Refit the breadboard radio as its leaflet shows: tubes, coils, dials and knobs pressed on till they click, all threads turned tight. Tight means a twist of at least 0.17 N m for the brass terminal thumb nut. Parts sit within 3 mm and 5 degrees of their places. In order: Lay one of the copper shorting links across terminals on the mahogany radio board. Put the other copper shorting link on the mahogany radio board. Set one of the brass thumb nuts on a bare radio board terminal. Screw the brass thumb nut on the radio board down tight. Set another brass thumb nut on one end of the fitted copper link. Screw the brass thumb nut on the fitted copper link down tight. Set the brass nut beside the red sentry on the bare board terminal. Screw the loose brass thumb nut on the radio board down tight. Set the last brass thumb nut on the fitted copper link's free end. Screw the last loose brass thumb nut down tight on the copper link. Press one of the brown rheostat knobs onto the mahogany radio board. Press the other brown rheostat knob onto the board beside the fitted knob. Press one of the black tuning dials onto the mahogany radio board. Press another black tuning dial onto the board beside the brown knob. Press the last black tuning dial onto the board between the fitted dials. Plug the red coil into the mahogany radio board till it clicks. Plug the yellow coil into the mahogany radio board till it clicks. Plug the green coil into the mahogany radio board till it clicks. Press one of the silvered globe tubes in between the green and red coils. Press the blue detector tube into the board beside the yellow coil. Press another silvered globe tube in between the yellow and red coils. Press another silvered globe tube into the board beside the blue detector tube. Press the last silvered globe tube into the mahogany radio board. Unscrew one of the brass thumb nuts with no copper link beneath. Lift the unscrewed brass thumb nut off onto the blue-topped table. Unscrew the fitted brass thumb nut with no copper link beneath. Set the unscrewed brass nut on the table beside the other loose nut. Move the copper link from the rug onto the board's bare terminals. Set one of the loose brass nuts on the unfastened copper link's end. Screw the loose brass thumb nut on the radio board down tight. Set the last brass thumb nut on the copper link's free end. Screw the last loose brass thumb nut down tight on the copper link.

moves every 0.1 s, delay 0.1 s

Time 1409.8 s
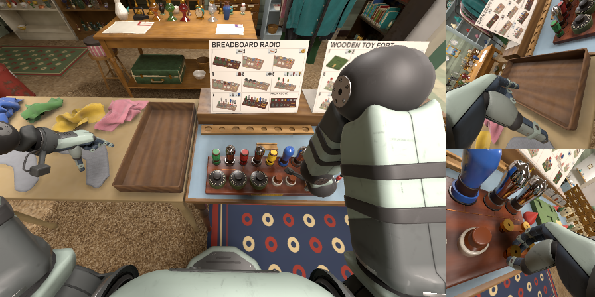C553 R581644316498600500583502556017t512524604i520555605m505554605r491537547e548529298 L406603321499600500449500414061t512511603i513411604m505464562r491466555e431511277

R501500499501553500500
R501500499501552500500
R501500499500538500500
hold
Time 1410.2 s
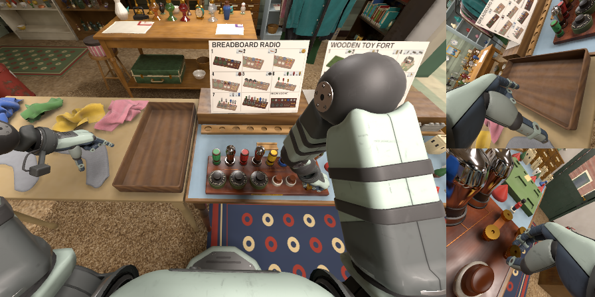C553 R581644317499600501599501484017t512524604i520555605m505554605r491537547e546532299 L406603321500600500449500414061t512511603i513411604m505464562r491466555e432511277

R501500498500503501500
hold
Rt502516495i499491497m500495498
Rt501507498i499496499m500498499
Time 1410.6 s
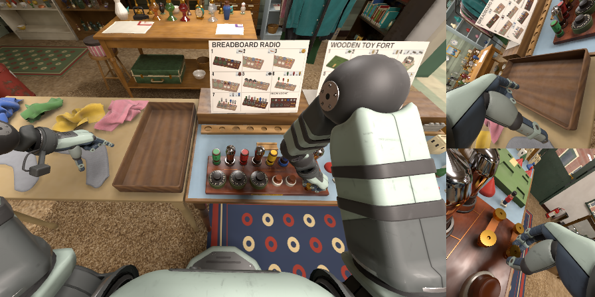C553 R581644317499600501595502470017t512524604i520555605m505554605r491537547e548532299 L406603321500600500449500414061t512511603i513411604m505464562r491466555e432511277

R501500499500499500500t499500500i499500500m500501500
R501500499500495500500t500499500i500501500
R501500499500490500500m500501500
R501501499500476500500t500500499i500501500m500501500
R502501499500460500500t500499500i500502500m500502500
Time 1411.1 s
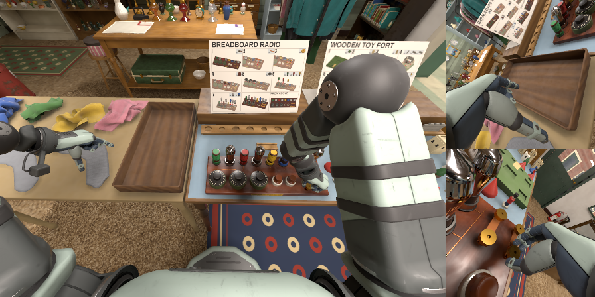C553 R581643317499600501598501481021t512522605i520556605m505555605r491537547e546531299 L406603321500600500449500414061t512511603i513411604m505464562r491466555e432511277

R502501499500450500500t500494500i500505500m500505500r500499501e494493495
R502500499500447500500t500493500i500505500m500506500r500499504
R501501499500451500500t500495500r500499504
R501501500501458500500t500499500r500499505
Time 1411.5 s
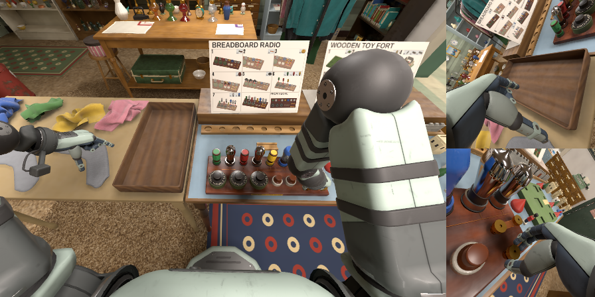C553 R581643316499600500591501542030t512517605i520560605m505560605r491536548e546530298 L406603321500600500449500414061t512511603i513411604m505464562r491466555e432511277

R501501500501462501500r500499504
R502501500500465501500r500499504
R503501500500468500500
R502501500500470500500
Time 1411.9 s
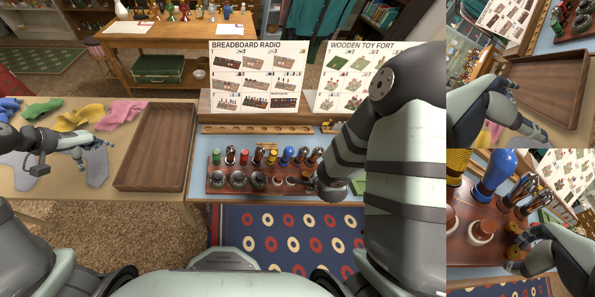C553 R581643317498600500549500587033t512516605i520562605m505562605r491534554e572526294 L406603321500600500449500414061t512511603i513411604m505464562r491466555e432511277

R501501500500470500500
R501501500500467500500e545504477
R501500500501464500500e526505486
R501500500501461500500
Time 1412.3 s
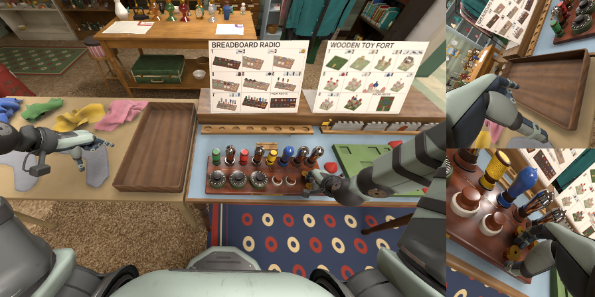C553 R580643317499600500513500599033t512516605i520562605m505562605r491534555e590527286 L406603321500600500449500414061t512511603i513411604m505464562r491466555e431511277

R501500501501455500500
R501501500500450500500
R501502500500447500500
R500502500500446500500
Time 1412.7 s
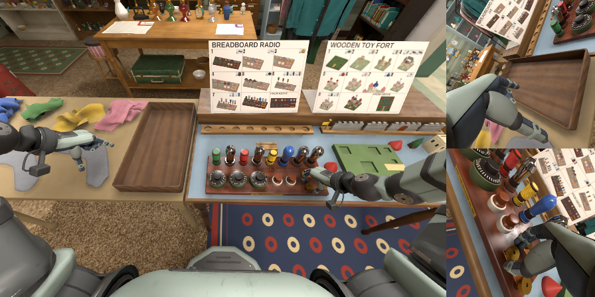C553 R580643318499600501444499583033t512516605i520562605m505562605r491534555e599531282 L406603321500600500449500414061t512511603i513411604m505464562r491466555e431511277

R500501499500446500500
R500501499500446500500
R500501499500447500500
R500501499499447500500
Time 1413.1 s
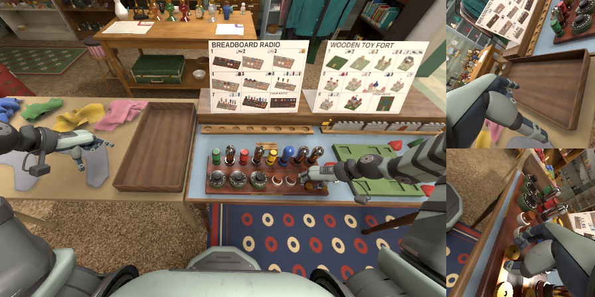C553 R580643318499600502404499528033t512516605i520562605m505562605r491534555e596535288 L406603321500600500449500414061t512511603i513411604m505464562r491466555e431511277

R500501498499447500500
R500501498500447500500
R500501498500447500500
R500501499500447500500
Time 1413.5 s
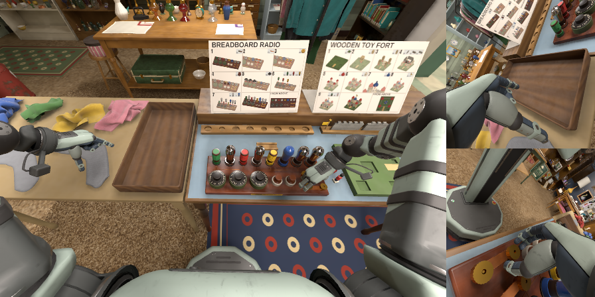C553 R580643318499600502413500451033t512516605i520562605m505562605r491534555e585541299 L406603321499600500449500414061t512511603i513411604m505464562r491466555e431511277

R500501499500446500500
R500501499500452500500
R500501499500471499500
hold
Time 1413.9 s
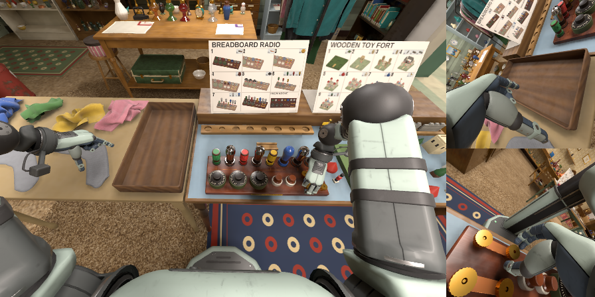C553 R580643317498600501476501403033t512516605i520562605m505562605r491534555e559547307 L406603321500600500449500414061t512511603i513411604m505464562r491466555e432511277

R502502499500499500500
hold
R501501499t500503500i500498500m500499500
R501500499500501500500t500506500i500494500m500495500
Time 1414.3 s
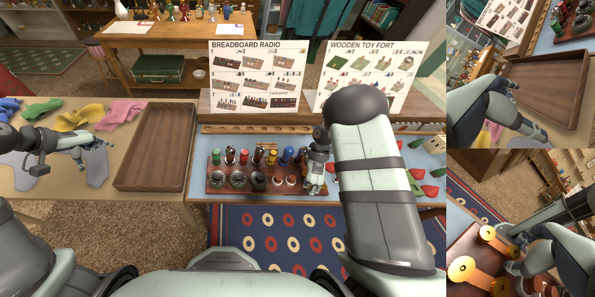C553 R580643317499600501479501402033t512516605i520562605m505562605r491534555e558547307 L406603321499600500449500414061t512511603i513411604m505464562r491466555e431511277

R502500499500502500500t500509500i500491500m500492500
Rt500505500i500495500m500490500
Rt500505500i500495500m500496500
Rt500501500i500498500m500501500
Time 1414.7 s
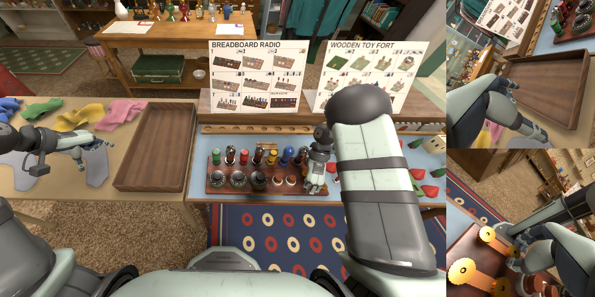C553 R581643317499600501477500403020t512522605i520556606m505555605r491534555e559547307 L406603321500600500449500414061t512511603i513411604m505464562r491466555e431511277

Rt501508498i499495499m500498499
Rt502515495i498492497m500494497r500500497
R501502499500505500500t502516495i498491497m500493497
R501502499500525500500t501512496i499493498m500495498
R502501500501544500500r500500498
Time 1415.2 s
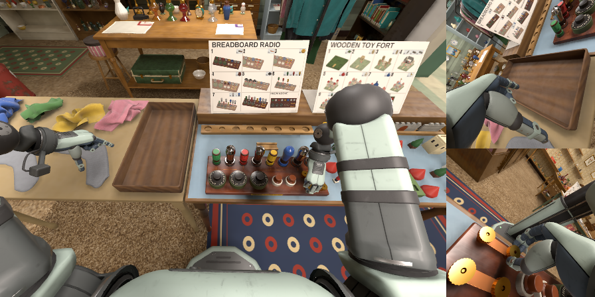C553 R581643317499600501475500403018t512524604i520554605m505554605r491534553e560547307 L406603321500600500449500414061t512511603i513411604m505464562r491466555e432511277

R502501500501553501500r500500498
R501501500500555501500r500500498
R501501500500555500500t503513496i498492497m500493497r500500498
R502501500500554500500t503515495i498491497r500501498
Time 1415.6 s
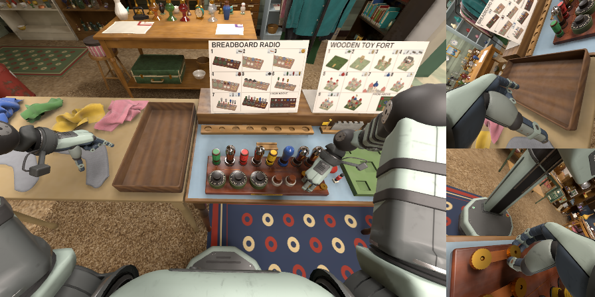C553 R581643317499600501418500443018t511524604i520555606m505555605r491534551e582542300 L406603321500600500449500414061t512511603i513411604m505464562r491466555e431511277

R502501500501554500500r500501498
R502501500501554500500r500501498
R502501500501554500500
R502501500501554500500t502516495i498490497m500493498r500501499
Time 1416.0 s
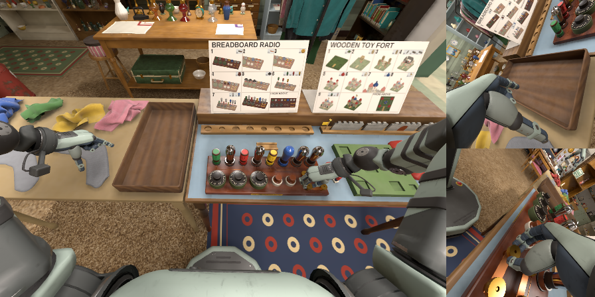C553 R581643318499600501402499519017t513525604i520555605m505554604r491535548e595536290 L406603321500600500449500414061t512511603i513411604m505464562r491466555e431511277

R502501500500554500500t502517495
R502501500500555500500
R502501499501555500500i499490497
R502501499501552500500
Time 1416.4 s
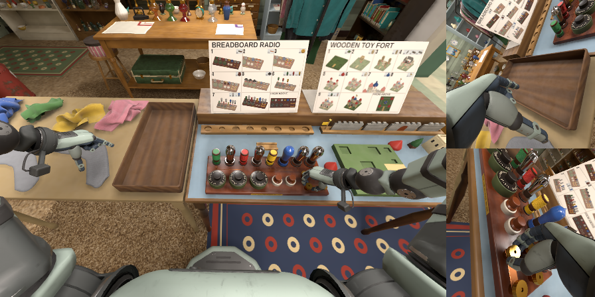C553 R581643318499600500454499589017t513524604i520555605m506554605r491536547e598530282 L406603321500600500449500414061t512511603i513411604m505464562r491466555e431511277

R502501499501544500500e477491511
R502501499500536500500e477492511
R502501499500532500500e465492517
R502501499500530500500
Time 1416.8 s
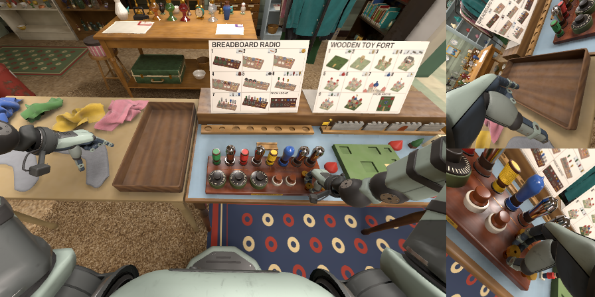C553 R581643317499600501508499600017t512524604i521554605m506554605r491536547e593528285 L406603321500600500449500414061t512511603i513411604m505464562r491466555e432511277

R502501499500529500500e435496528
R502501499500529500500
R502501499500530500500
R502501499500535500500
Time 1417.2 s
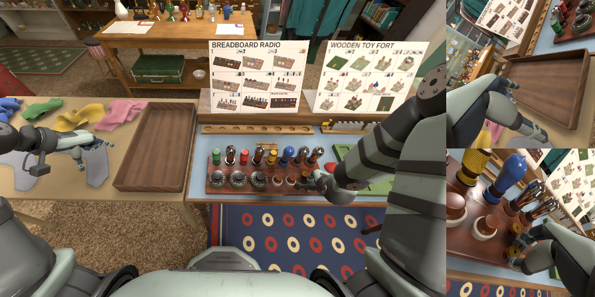C553 R581643317499600500548500588017t512524604i521554605m506554605r491536547e571527294 L406603321500600500449500414061t512511603i513411604m505464562r491466555e432511277

R502501499501541500500
R502501499501546500500
R502501499500550500500
R502501499500553500500
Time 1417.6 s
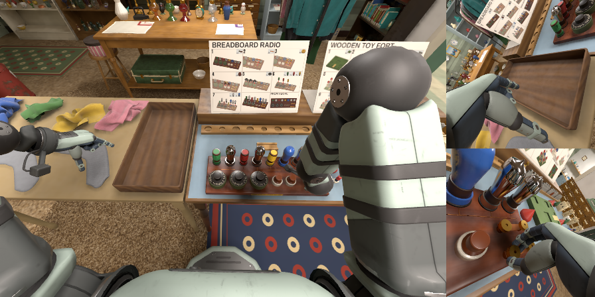C553 R581643317499600501591501541017t512524604i521554605m506554605r491536547e547530298 L406604321500600500449500414061t512511603i513411604m505464562r491466555e432511277

R501501499500555500500
R501501499500547500500
R501501499500527500500
hold
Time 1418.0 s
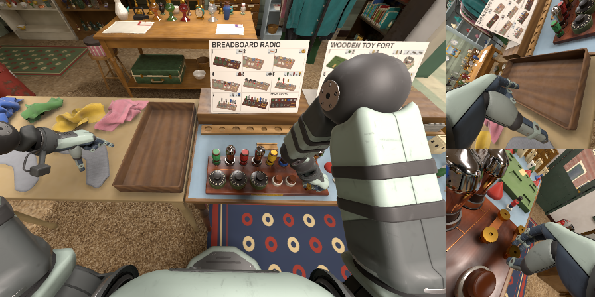C553 R581644317499600501597501477017t512524604i521554605m506554605r491536547e548532299 L406603321500600500449500414061t512511603i513411604m505464562r491466555e432511277

hold
R501501499500499500500t503515495i498493498
R501501499500497500500t501506498i499497499m500497499
R501501499500493501500t500499500i501500500m500501500
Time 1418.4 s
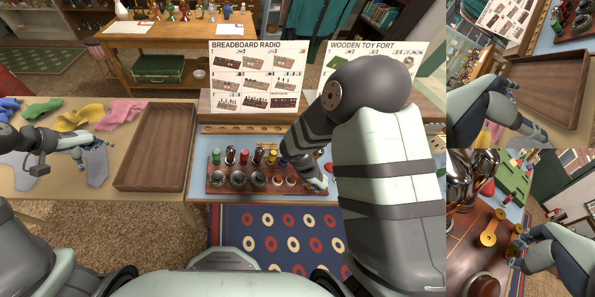C553 R581644317500600500595501470017t512524604i521554605m506554605r491536547e549533300 L406603321500600500449500414061t512511603i513411604m505464562r491466555e432511277

R501501499500487501500i500501500
R501501499500472500500m500501500
R501501499500456500500t499500500i500501500m500501500
R502501499500448500500t499498500i500502500m500503500
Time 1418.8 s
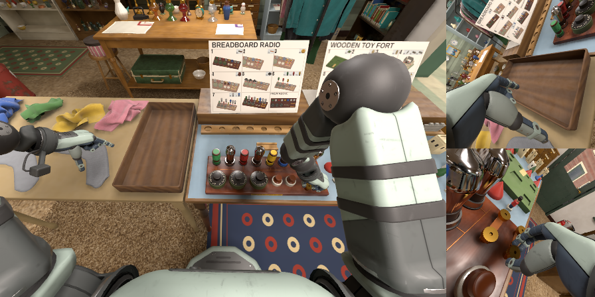C553 R581644316499600500600501492021t512521605i521555605m506555605r491536547e547531299 L406603321500600500449500414061t512511603i513411604m505464562r491466555e432511277

R502501500501447500500t500494500i500506500m500506500r500499502
R501501500501454500500i499506500m500506500r500499504e521494498
R501501500500459501500t501497500r500498505
R501501500500463501500r500499505
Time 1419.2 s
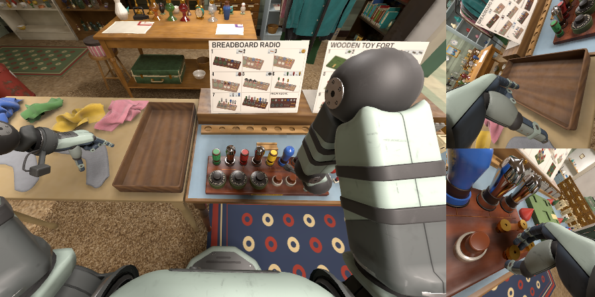C553 R581643316499600501580500560031t512517605i521561605m506560605r491535549e550529298 L406603321500600500449500414061t512511603i513411604m505464562r491466555e432511277

R502500500500467500500r500499504
R502501499500470500500
R502501500500471500500r500500502
R502501500500470500500e549501478
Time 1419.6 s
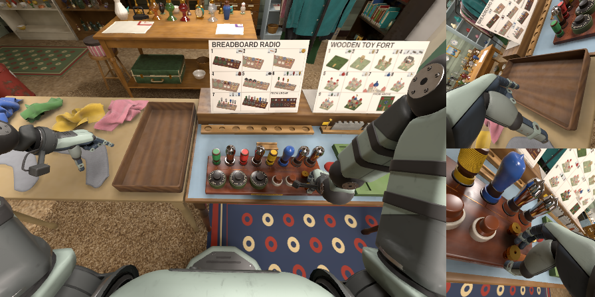C553 R581643317499600500542500591033t512516605i520562605m506562605r491534554e575526293 L406603321500600500449500414061t512511603i513411604m505464562r491466555e432511277

R501501500500467500500e531503485
R501500500501464500500e519504491
R501500500501460500500
R501501500500454500500
